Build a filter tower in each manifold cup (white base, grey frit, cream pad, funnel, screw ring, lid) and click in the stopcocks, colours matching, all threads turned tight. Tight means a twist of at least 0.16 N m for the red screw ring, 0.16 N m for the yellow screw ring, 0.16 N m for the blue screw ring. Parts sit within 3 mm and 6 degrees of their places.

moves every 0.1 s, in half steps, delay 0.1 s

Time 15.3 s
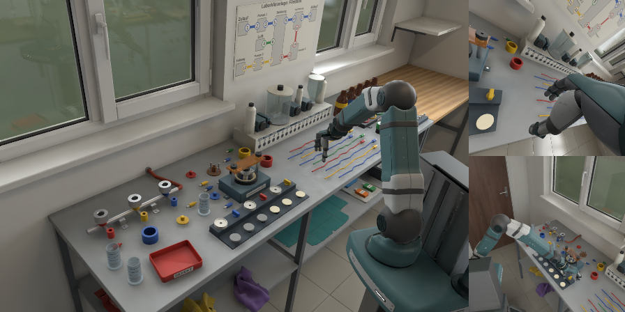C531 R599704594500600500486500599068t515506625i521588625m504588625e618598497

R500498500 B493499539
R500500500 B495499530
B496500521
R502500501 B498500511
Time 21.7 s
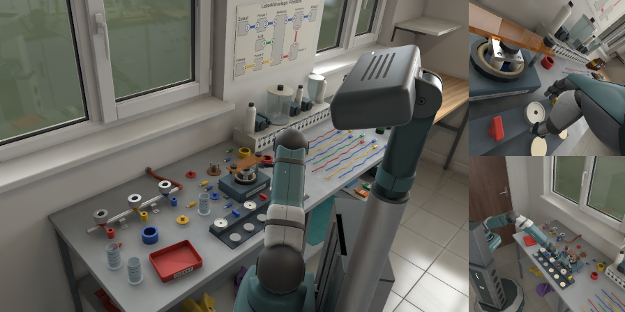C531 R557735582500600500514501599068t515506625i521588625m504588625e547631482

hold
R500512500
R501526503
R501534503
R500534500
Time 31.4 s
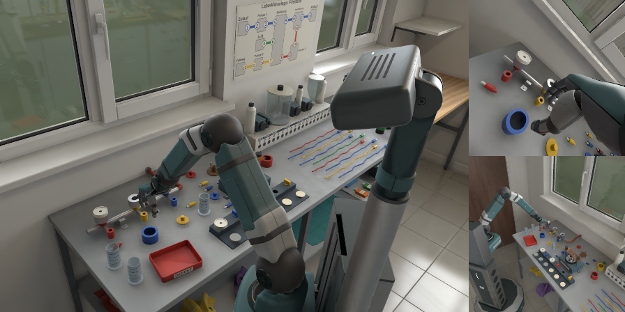C531 R440722516499600501436499577055t515512624i521582625m504582625e500606450

R617516495499518497500
R617516495498520499500
R617518495500520500500
R618518497501522498500
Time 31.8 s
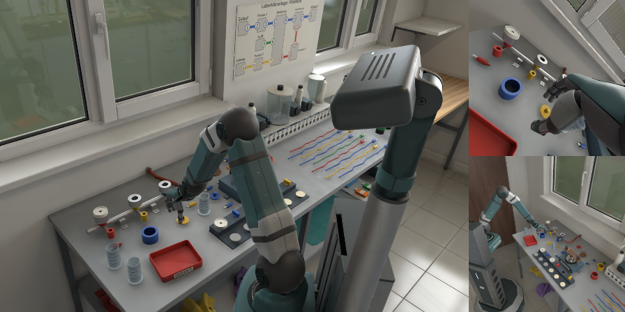C531 R463726514500600500447500585055t515512624i521582625m504582625e509601449

R619518495499522497500
R619516495498524499500
R619518495500526500500
R617518495500526500500
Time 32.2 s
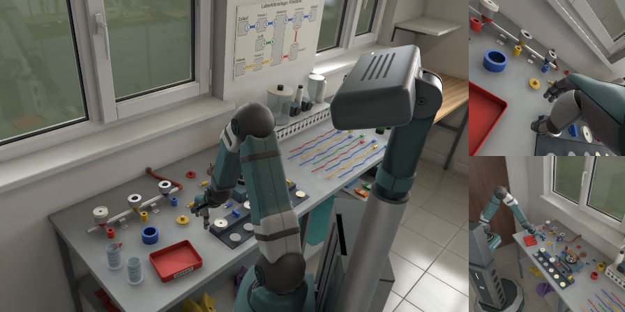C531 R487729513500600500461500592055t515512624i521582625m504582625e518599450

R613518495501526498500
R600522498499522497500
R572534498499516497500
R542540500500510500500
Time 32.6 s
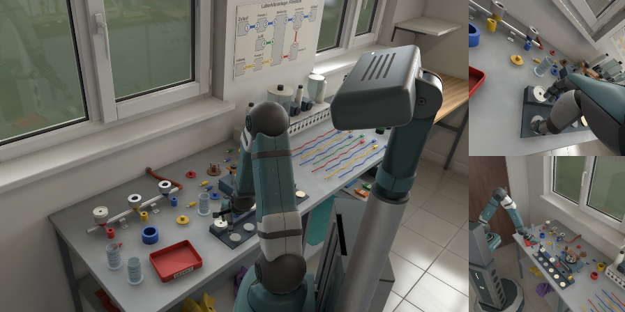C531 R509733511500600500479500598055t515512624i521582625m504582625e526599453

R520532500
R508516502
R502506501
hold
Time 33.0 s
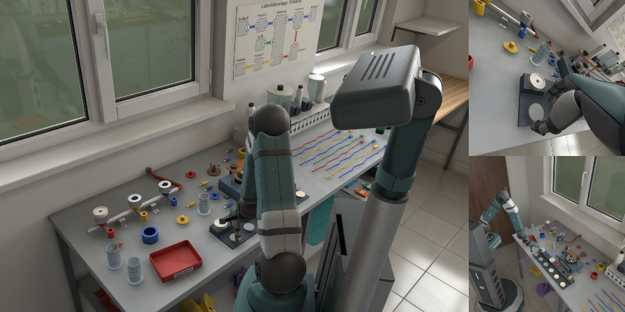C531 R514739511500600500483500599055t515512624i521582625m504582625e527603458

hold
hold
R500510500
R500522500
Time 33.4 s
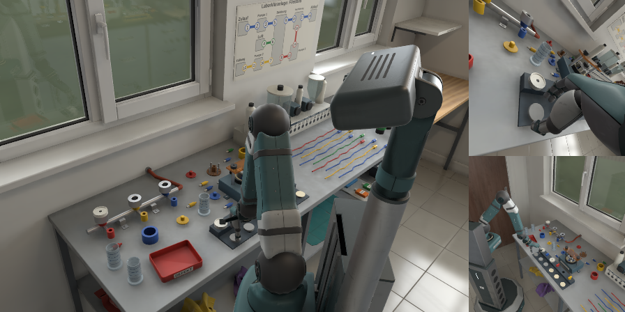C531 R514740512500600500483500599055t515512624i521582625m504582625e527603459

R500530500
R500530500
R500522500
R500512500
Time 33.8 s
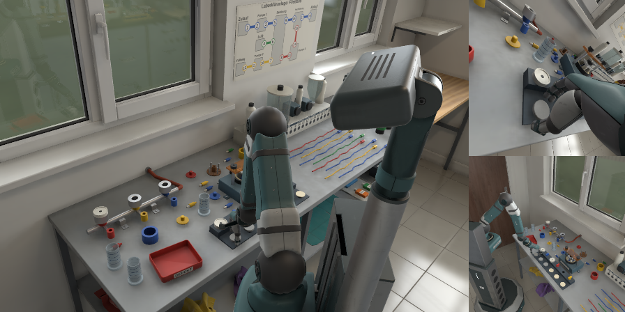C531 R514746511500600500483500599055t515512624i521582625m504582625e527607463

hold
hold
hold
R500500500t500512500i500488500m500488500
hold
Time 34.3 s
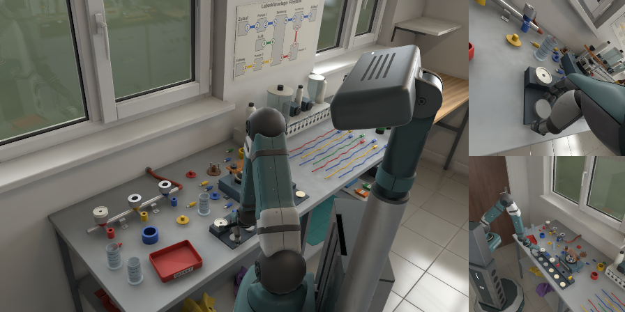C531 R514747511500600500483500599055t515512624i521581625m504582625e526608465

Rt500512500i500488500m500488500
Rt500501500i500499500m500501500
Rt500505498i500498499m500501499
Rt501510498i499496499m500500499
R500490500t501509498m500498499
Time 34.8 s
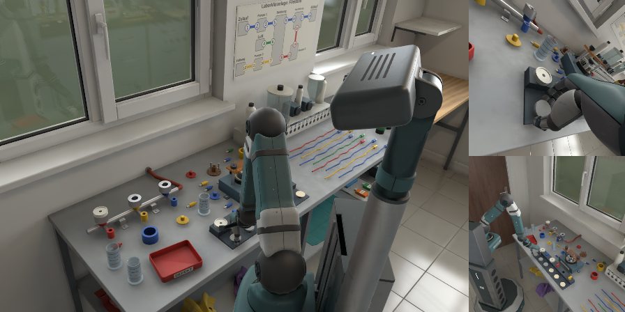C531 R514747511500600500483500599037t515520625i522572625m504573625e526608465

R500468500t501509499i499493499m500496500
R496444500500498500500i500492498
R487428500500496500500m500496499
R464434501500490500500t501510498i500493499
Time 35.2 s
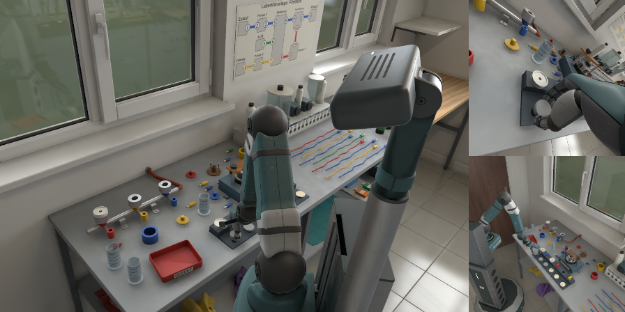C531 R514741512500600500483500598035t515522624i521572625m504572625e527604459

R435454503500484500500
R409474506498478499500
R391484507498474499500
R382486507500474500500
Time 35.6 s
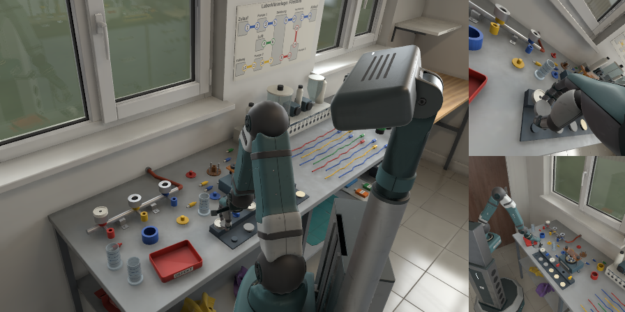C531 R502730512500600500472500596035t515522624i521572625m504572625e524598450

R380486506499474502500
R378484506499476502500
R380484506501478503500
R381486505502478501500
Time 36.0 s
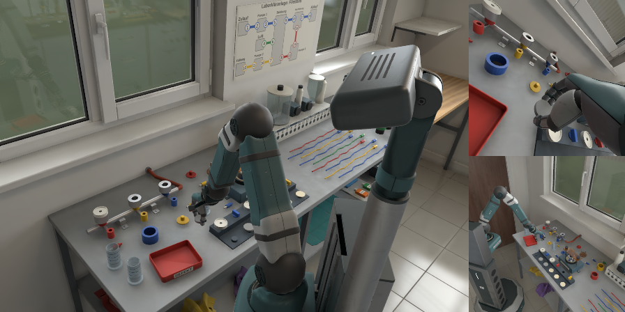C531 R479727514501600499455501589035t515522624i521572625m504572625e515599449

R381486505500478500500
R378486506500480500500
R380486506501482503500
R381486505501484503500
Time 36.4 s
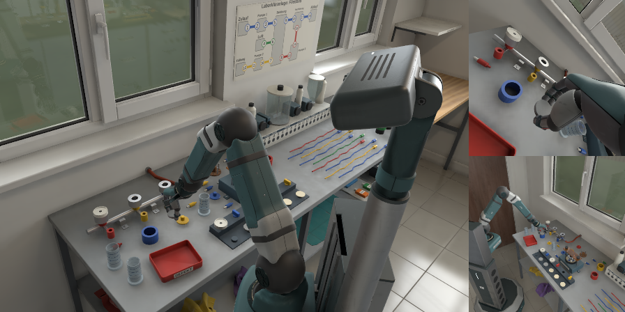C531 R455724516501600500442501581035t515522624i521572625m504572625e506603449

R382484503499484502500
R381484505500484500500
R383486505502484501500
R383486505501486503500
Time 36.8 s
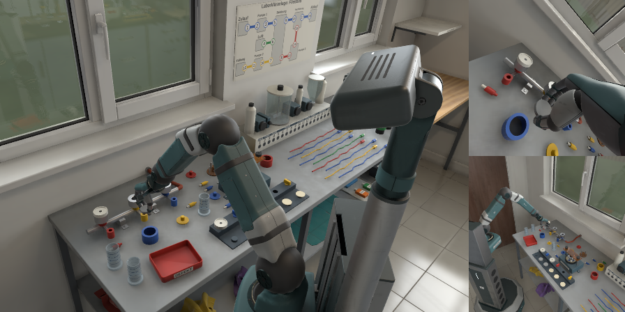C531 R427721517501600499431501573035t515522624i521572625m504572625e494611451

R383484505501488503500
R387486505500488500500t500509498
R392488505500488500500
R411500503501492503500
